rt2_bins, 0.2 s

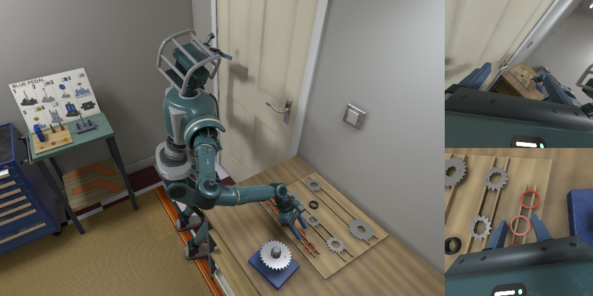R 344 -614 44, 39 -50 -78, -79 -61 0, 50. L 286 310 409, 60 -80 -7, -71 -57 42, 110. Base. Camera -132 -1157 1063, 20 73 -66, 96 -27 -1

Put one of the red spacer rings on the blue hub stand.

0 129 128 123 128 128 128 138 128 128 128 128 128 128 0 128 128 128
